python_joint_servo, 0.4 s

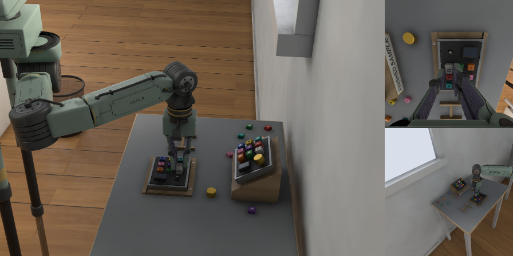R joints 85 96 -80 112 100 -97 -55, 623 -212 858, 0 1 -100, -99 11 0, 17. Torso joints 591. Base. Camera 603 -1417 1694, 4 85 -52, 100 -3 2
arm.servo_j([1.484, 1.678, -1.393, 1.961, 1.741, -1.685, -0.960])
arm.gripper.move(0.017)
torso.move(0.591)
base.move(0.000, 0.000, 0.000)

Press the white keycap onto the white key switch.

arm.servo_j([1.484, 1.662, -1.412, 1.966, 1.720, -1.675, -0.959])
arm.gripper.move(0.009)
